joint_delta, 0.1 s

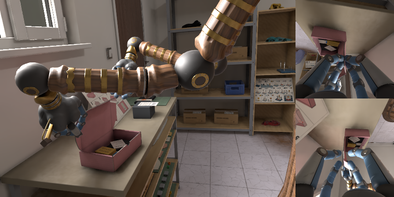R joints 12 20 -2 91 43 -104 -127, 706 -174 218, 15 63 -76, -67 63 40, 36, tips 0 -28 179, 28 0 179, 0 28 179, -28 0 179. L joints -27 31 55 80 17 -105 -145, 740 151 168, 15 -64 -76, 64 65 -42, 4, tips 0 10 178, 11 -2 179, -1 -13 178, -12 0 179. Torso joints 578. Base. Camera 266 786 454, 29 -92 -25, -96 -28 -8

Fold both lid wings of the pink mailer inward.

R496495496489493519494501t500500501i501500501m500500500r500500500 L500500500500501499499496t497485491i478508485m495514491r514496492 B500500500
